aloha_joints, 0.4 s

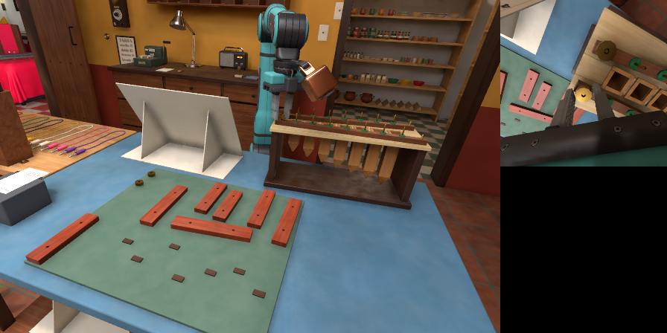R joints -3 -10 104 0 85 -23, 557 23 1009, 0 -1 -100, -44 90 -1, 29. Base. Camera 1351 -55 1248, -88 -1 -47, -3 100 4
[-0.049, -0.169, 1.820, -0.006, 1.489, -0.410, 0.27, 0.000, 0.000, 0.000]

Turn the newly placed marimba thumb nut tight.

[-0.046, -0.169, 1.821, -0.002, 1.488, -1.435, 0.27, 0.000, 0.000, 0.000]
